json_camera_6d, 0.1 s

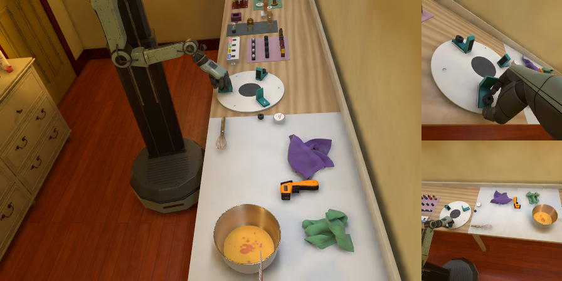R 52 -282 1768, 14 69 71, 88 25 -41, 24, tips 19 26 148, 20 85 149, 8 52 90, -14 49 79. Base. Camera 1074, -14 -70 -70
{"arm": {"position": [0.052, -0.282, 1.768], "rotation": [0.459, -0.683, 0.568, 0.877, 0.247, -0.412], "gripper": 0.024, "thumb": [0.019, 0.026, 0.148], "index": [0.020, 0.085, 0.149], "middle": [0.008, 0.052, 0.090], "ring": [-0.014, 0.049, 0.079]}, "base": [0.000, 0.000, 0.000]}

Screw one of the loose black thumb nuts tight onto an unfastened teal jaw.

{"arm": {"position": [0.053, -0.283, 1.769], "rotation": [0.484, -0.670, 0.563, 0.864, 0.266, -0.427], "gripper": 0.037, "thumb": [0.019, 0.018, 0.148], "index": [0.020, 0.097, 0.149], "middle": [0.008, 0.053, 0.089], "ring": [-0.014, 0.049, 0.079]}, "base": [0.000, 0.000, -0.001]}
